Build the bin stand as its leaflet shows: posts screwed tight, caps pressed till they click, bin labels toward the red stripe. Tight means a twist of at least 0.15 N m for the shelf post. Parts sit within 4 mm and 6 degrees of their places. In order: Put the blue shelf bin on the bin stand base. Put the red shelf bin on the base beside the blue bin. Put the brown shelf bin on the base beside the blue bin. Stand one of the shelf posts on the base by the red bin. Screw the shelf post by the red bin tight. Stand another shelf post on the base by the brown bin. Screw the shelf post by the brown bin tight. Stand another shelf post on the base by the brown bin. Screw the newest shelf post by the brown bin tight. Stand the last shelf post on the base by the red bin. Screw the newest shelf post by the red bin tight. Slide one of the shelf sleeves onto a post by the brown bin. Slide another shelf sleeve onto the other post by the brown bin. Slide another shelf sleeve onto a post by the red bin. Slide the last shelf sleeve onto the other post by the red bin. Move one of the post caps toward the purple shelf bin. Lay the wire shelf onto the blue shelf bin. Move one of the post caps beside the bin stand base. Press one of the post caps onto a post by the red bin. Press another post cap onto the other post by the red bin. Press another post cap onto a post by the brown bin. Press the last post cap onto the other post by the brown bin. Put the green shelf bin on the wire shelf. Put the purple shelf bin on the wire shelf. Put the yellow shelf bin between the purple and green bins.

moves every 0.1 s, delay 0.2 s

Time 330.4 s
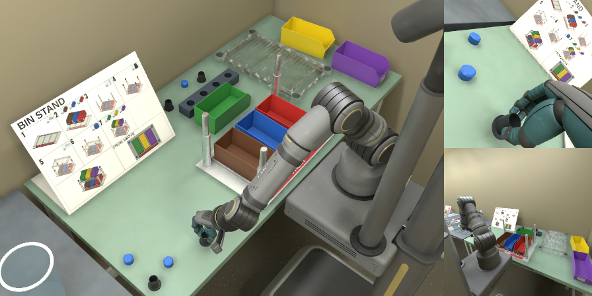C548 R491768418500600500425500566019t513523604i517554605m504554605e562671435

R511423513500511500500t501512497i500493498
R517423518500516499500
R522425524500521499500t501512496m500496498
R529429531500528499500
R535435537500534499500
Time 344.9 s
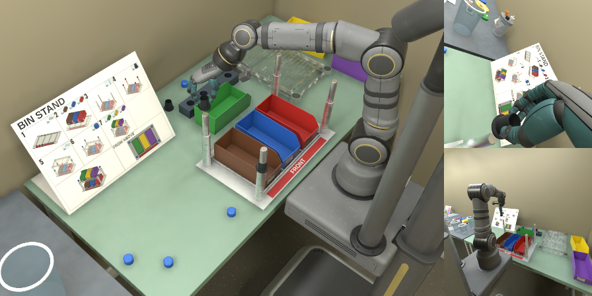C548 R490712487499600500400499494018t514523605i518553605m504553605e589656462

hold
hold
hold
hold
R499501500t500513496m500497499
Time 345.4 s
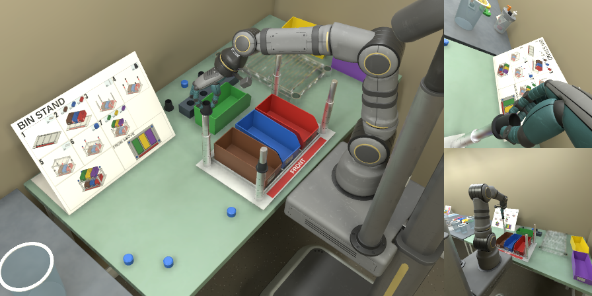C548 R491719489499600500400499494018t514523605i518553605m504553605e587656463

R498501500
R498502500
R499503500
R500504500
R500505500
R500506501
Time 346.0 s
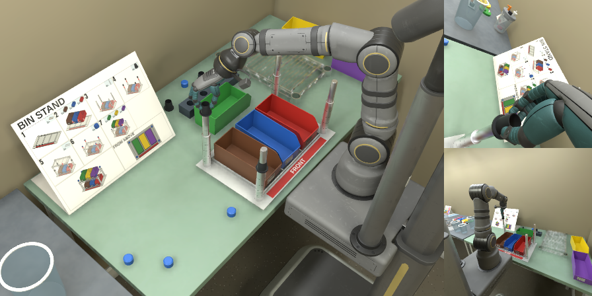C548 R490720489500600500400500494018t513523605i518553605m503553605e587656464

R500509501
R500512501
R500517501
R500523501
R501529501
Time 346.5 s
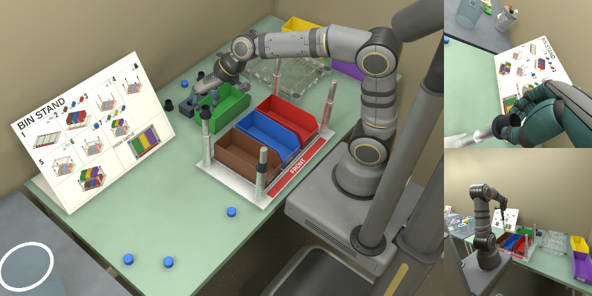C548 R490723489500600500400500494018t513523605i518553605m503553605e586657464

R501532501
R501533501
R500530501
R501525501
R501519501
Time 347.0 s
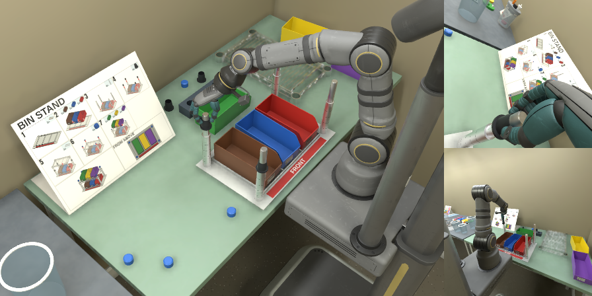C548 R490734489500600500400500494018t513523605i518553605m503553605e584657465

R501513501
R500508501
hold
hold
hold
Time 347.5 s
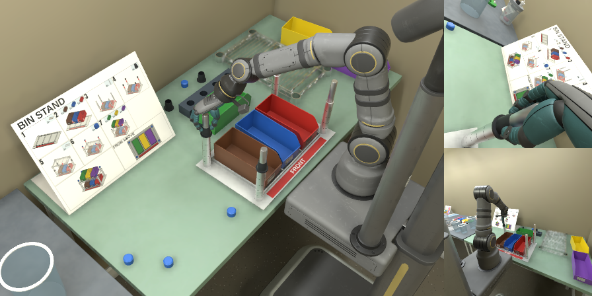C548 R490741489499600500400499494018t513523604i518553605m503554605e581658467

hold
hold
R500500500
hold
Rt503513496m500496498
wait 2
Rt501506499i499495499m500498500
R501499500t499500500i500499500m500500501
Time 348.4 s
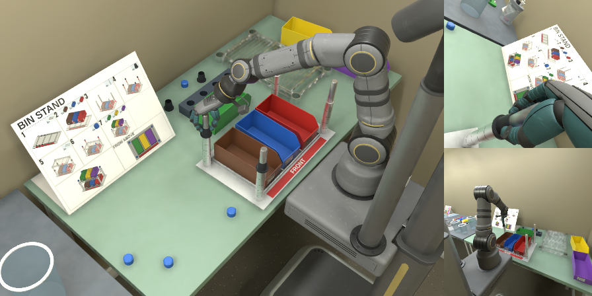C548 R490741489499600500400499494017t514523604i518553605m503553605e581658467

Rt499499500i500501500m500501500
R501498500t499499500i500502500m500502500
Rt500498500i500502500m500503500
Rt500497500i500503500m500503500
R500499501t500492500i500509500m500509500
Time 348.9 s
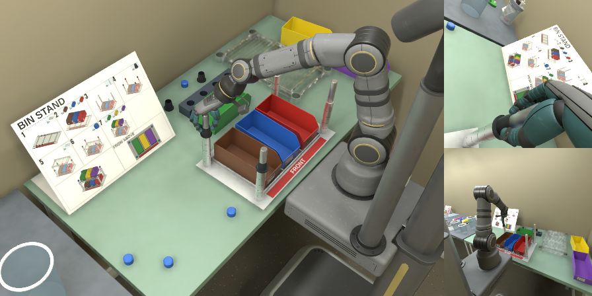C548 R490741488499600500400500494021t513521605i518555606m503555605e581658467

Rt500491500i500510500m500510500
Rt500493500
hold
R500499501
R500492502
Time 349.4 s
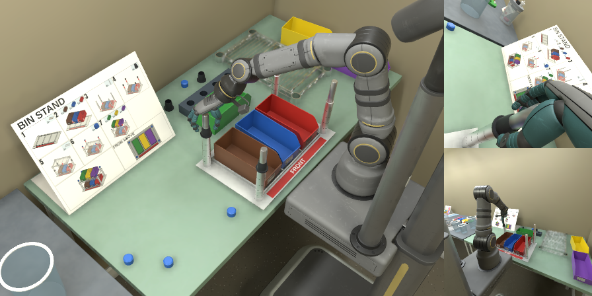C548 R490740488499600500400500494041t513512605i518566606m503566606e581658467

R500481503
R500466503
R499453503
R496445510498504500500
R490443521497509500500
R481457538495517500500
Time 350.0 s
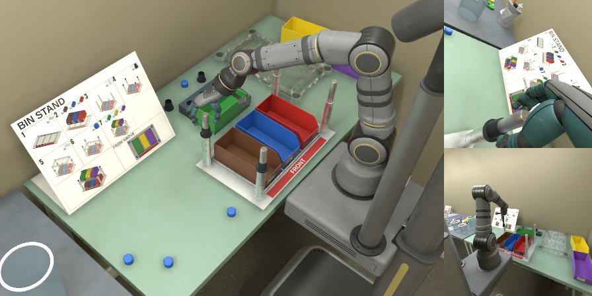C548 R490732489499600500400499494042t513512605i518566606m503567606e584657465

R473475554494524500500
R467492565493529500500
R464503570493531501500
R464510572493532502500
R465515571494532503500
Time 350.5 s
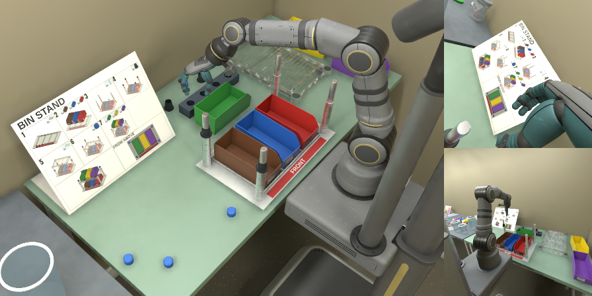C548 R483717503499600494401500516042t513512605i518566606m503567606e578659469

R465522570494532504500
R466528567495531504500
R468536563496529505500
R470544559496527505500
R473553552497524505500
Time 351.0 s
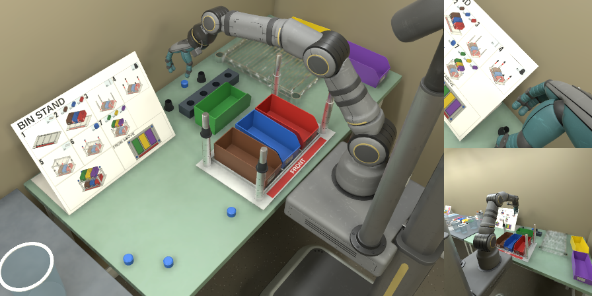C548 R469723529492599486417501555042t513512605i518566606m503567606e560671480

R477560545497521504500
R482564535498516504500
R487564526499512503500
R492559517500508502500
R495552511500505502500
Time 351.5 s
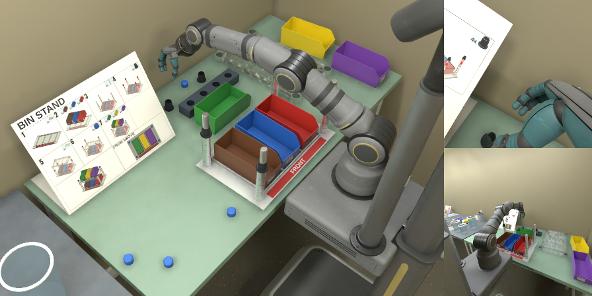C548 R458742549483597485438501578042t513512605i518566606m503567606e547692489

R497542506500503501500
R499533503
R500521501
hold
hold
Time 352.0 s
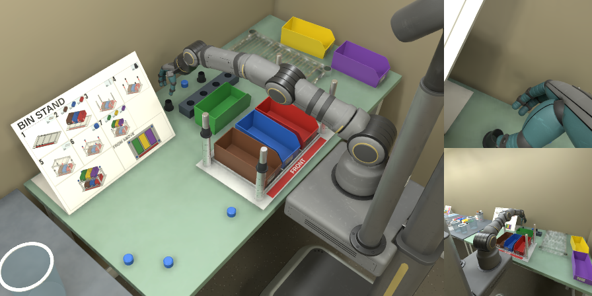C548 R456762554480597486444501583042t513512605i518566606m503567606e543705493

hold
hold
hold
R501508501
R501516501501500501500
R501522501
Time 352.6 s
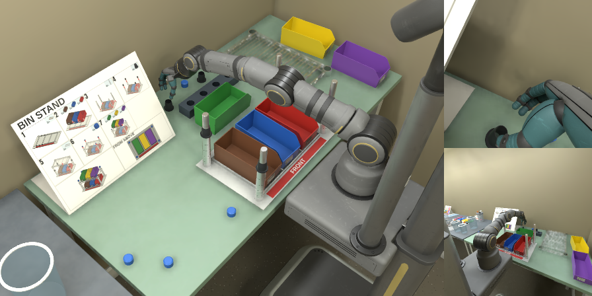C548 R456765554480597486444501583042t513512605i518566606m503567606e543706493

R501523501
R500521500
R501519501
R500515500
R501510501
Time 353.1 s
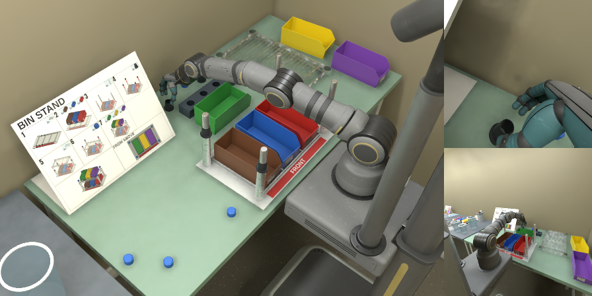C548 R456772554480597487444500583042t513512605i518566606m503567606e542709493

R500506500
hold
hold
hold
Rt500504500i500496500m500497500
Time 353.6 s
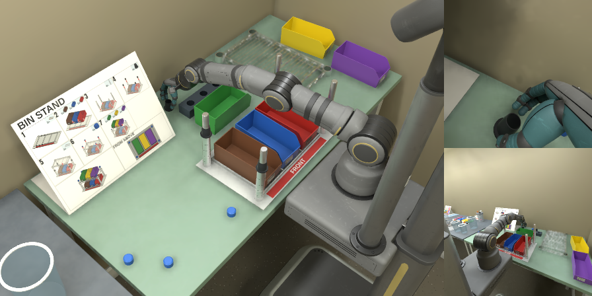C548 R456777554480597487444500583042t513512605i518566606m503567606e542711493

Rt500506500i500494500m500494500
Rt500506500i500494500
Rt500505500i500493500m500494500
Rt500505500i500493500m500494500
Rt500504500i500493500m500494500
Rt500505500i500493500m500494500
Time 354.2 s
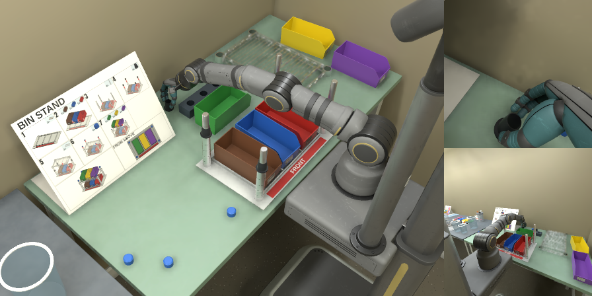C548 R456777554480597487444499583030t513518605i518560606m503561606e542711493

Rt500505500i500493500m500494500
Rt500500499i500498499m500494499
Rt500503499i499495498m500499499
R501500501t500509498i499493498m501499499
Rt501515497i499491498m501498499
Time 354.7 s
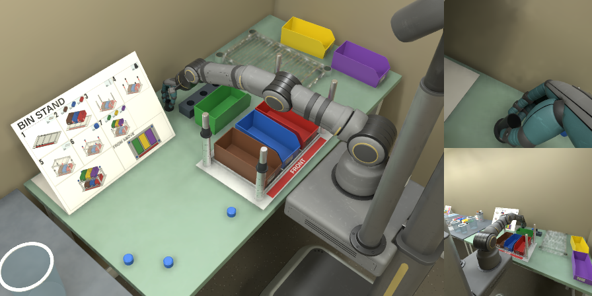C548 R456777554480597487444499583020t513520605i518553607m503553606e542711493

R501498501t501516496i499491497
R501493500i499490496m500495498
R501485500
R501473500i500490497
R502462500t502510498i500493498m500496499
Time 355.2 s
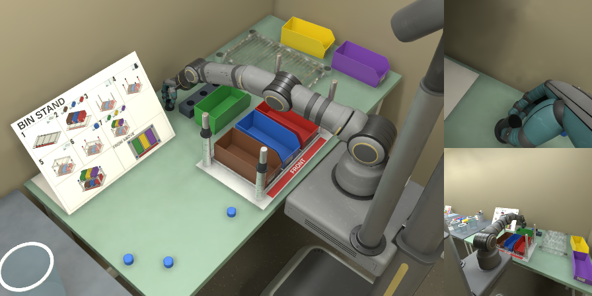C548 R456776554480597487444500583018t512522604i518552606m504554606e542711494

R505449500
R509438498499498500500
R516430497499497500500
R523427496500495500500
R531427494500493499500
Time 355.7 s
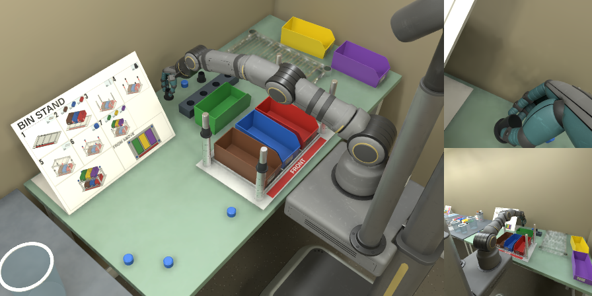C548 R457762554479597487444499583018t513522605i518551606m503553606e544702492

R538430492500491499500t501512497i499492498
R545435490500489499500t501514496i499491497
R552440488499488500500m500496498
R558446487499486500500e547453484
R563452485499485500500
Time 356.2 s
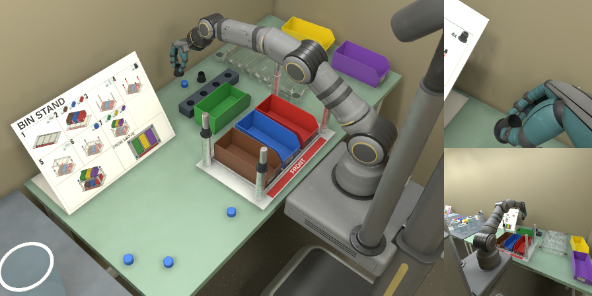C548 R468734552481597485437499577018t513522605i518551606m503553606e555681489

R566458485500484499500
R569463484500483499500
R572468484499483499500
R574473484499482499500
R575477484499482499500
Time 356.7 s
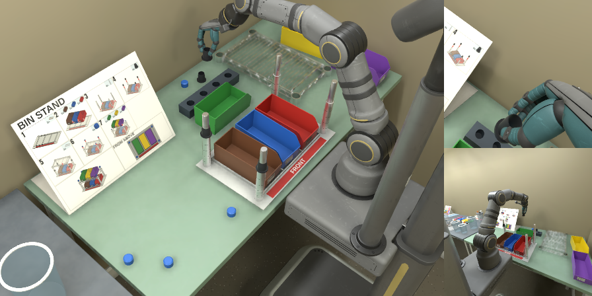C548 R492716546484597482423499564018t513522604i518551606m503553605e574664482

R576481483499482500500
R576484483499482500500
R577487483499481500500
R577490483499481499500
R578492483499481499500
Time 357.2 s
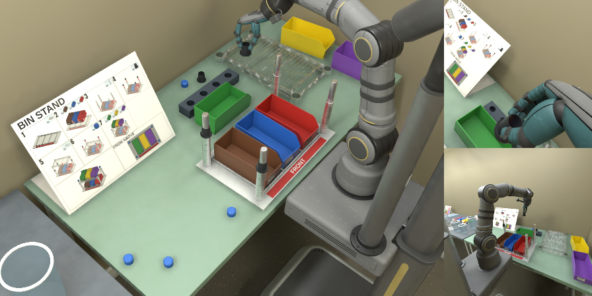C548 R521707539489597479410499544018t513522604i518551606m503553605e589657472

R578494483499481499500t500513496
R578496483499481500500
R578499483499481500500
R577503483499482499500
R573510484499483499500
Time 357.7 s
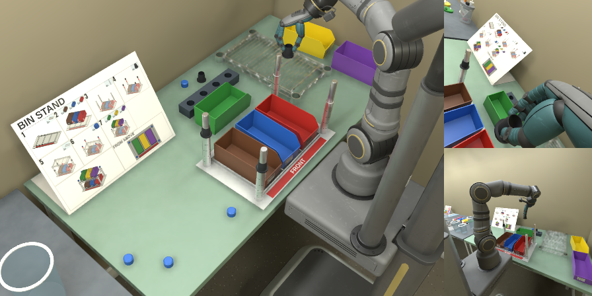C548 R551704532495597477402500521018t513522604i518551606m503553605e597656464

R566518486499485499500
R552527489499487499500
R538533493499491499500
R523533496499494499500
R513529498
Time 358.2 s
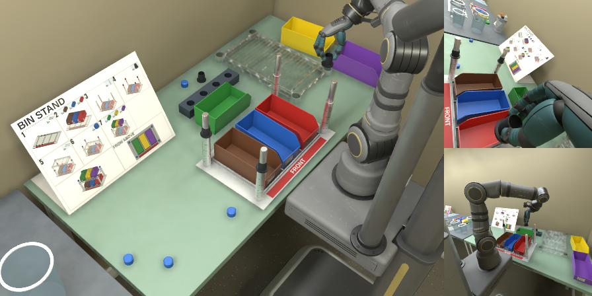C548 R578708526500597476400500499018t512522604i518551606m503553605e599656463

R506519499t500512498i500492498
R502510500t500510498i500493498m501496499
hold
Ri499494498
Rt501510498
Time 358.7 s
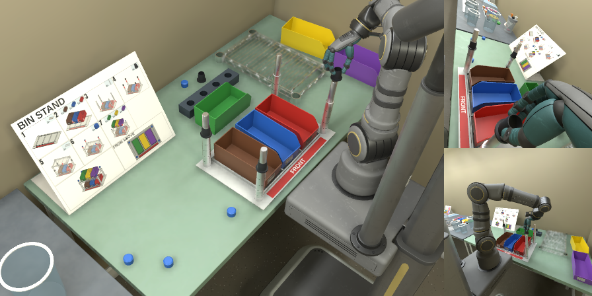C548 R585718524502597475400500494018t512522605i518551606m503553605e599656465

hold
hold
hold
R499502501
R498503502
R498504502t502511497
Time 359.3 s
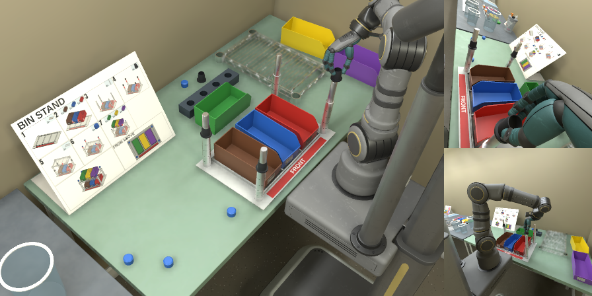C548 R585718524502597475400500494018t512521605i518551606m503553606e599656465

R498504501
R499505501
R499505500
R499507501
R499508501
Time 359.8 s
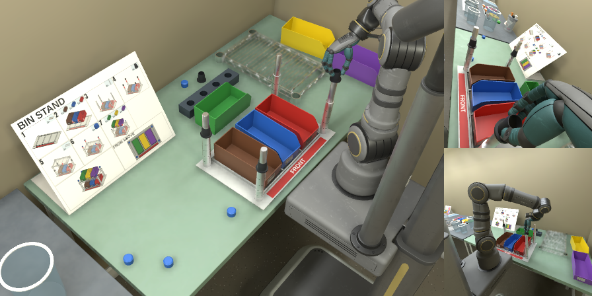C548 R584720525502597475400500494018t512522604i518551606m503553606e599656466

R500512501
R500517501
R500523500
R500529500
R500533500
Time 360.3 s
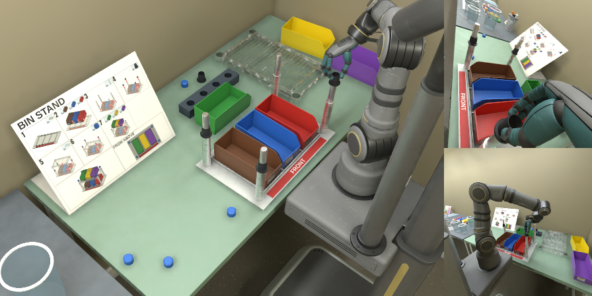C548 R584723525502597475400500494018t512522604i518551606m503553606e599656467

R500534501
R499530501
R499525501
R499518501
R499513501
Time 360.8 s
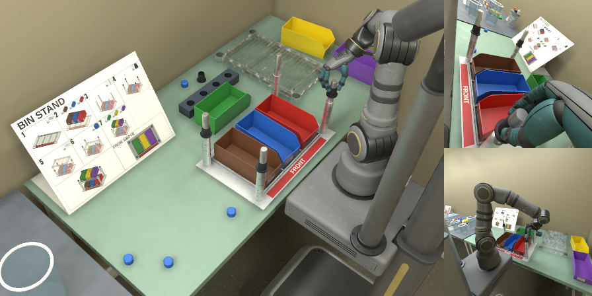C548 R584735525502597475400500494018t513522604i518551606m503553606e597657472

R499508501
hold
hold
hold
hold
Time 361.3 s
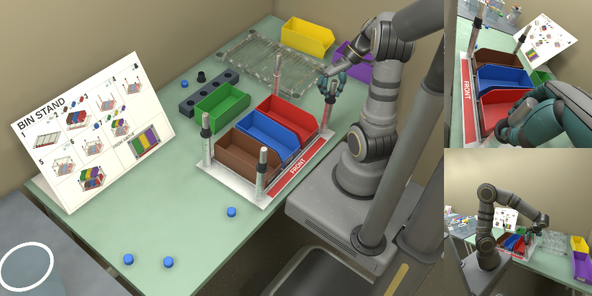C548 R584741525502597475400500494018t513522604i518551606m503553606e597657475

R500499501t501505499i500497499m500498499
Rt499500500i500500501m500501500
R500498501t500499500i500501500
Rt500499500i500502500m500502500
R499498500t500498500i500502499m500502500
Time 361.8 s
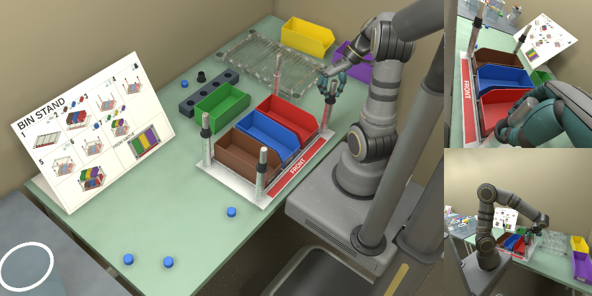C548 R584741525502597475400500494019t513521605i518552606m503553606e597657475

Rt500497500i500503500m500503500
Rt500492500i500511499m500509500
Rt500491500i500513500m500511500
R500500501t500494500
Rt500498500i499505500
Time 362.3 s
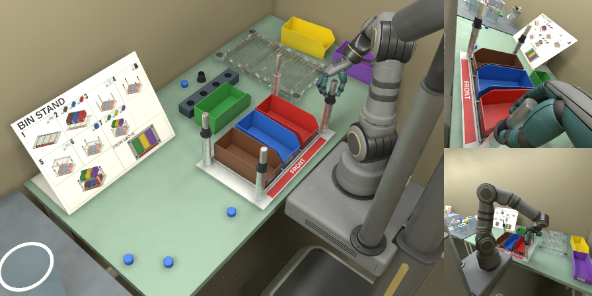C548 R584740525502597475400500494028t513517605i518557606m503558606e597657474

R500499501
R500492500
R501482500
R501466500
R500452501
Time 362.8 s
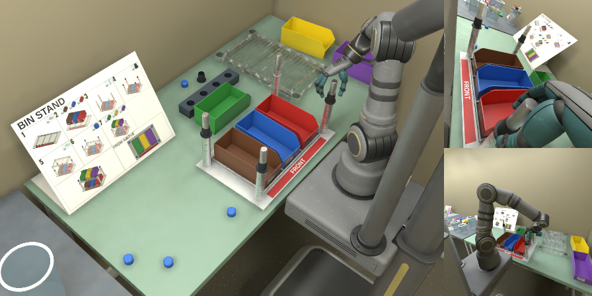C548 R584740525502597475400500494043t513512605i517567606m503567606e597657474

R489445507501502501500
R475446516501505502500
R458458527502509503500
R444473536503513504500
R435487542505515505500
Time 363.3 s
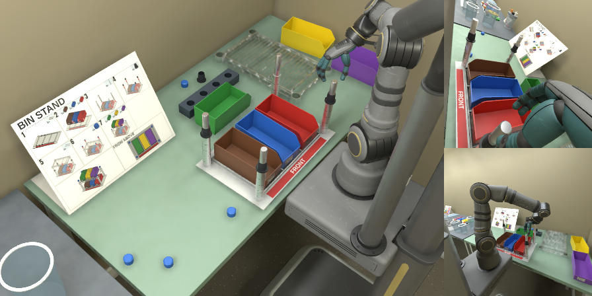C548 R582723526501597477400500496042t513512605i517567606m503567606e598656468

R430496545505516505500
R429500546506517505500
R428503546506517505500
R428505546507517505500
R429506546507517505500
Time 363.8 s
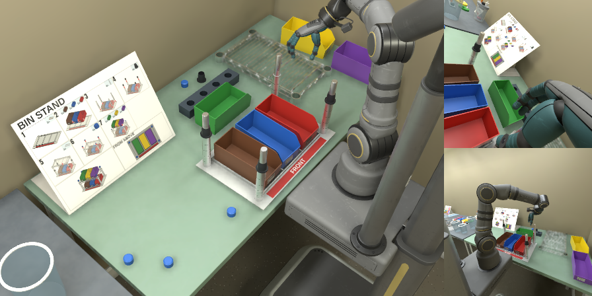C548 R558716542492598482401495514042t513512605i517567606m503567606e594657473

R429508546507517504500
R429510546507517504500
R428513545508517504500
R428516545508516503500
R429519545508516503500
